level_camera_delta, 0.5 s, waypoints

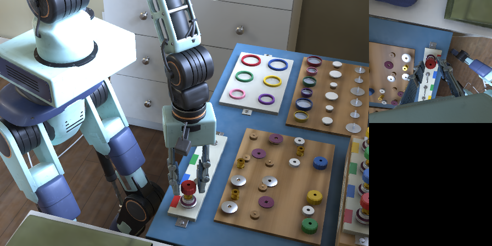R 11 797 808, 1 100 -1, -99 0 -13, 40. Base. Camera 873, 0 62 78, 100 0 0

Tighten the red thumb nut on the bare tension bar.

R500500500500377500500 B500500500
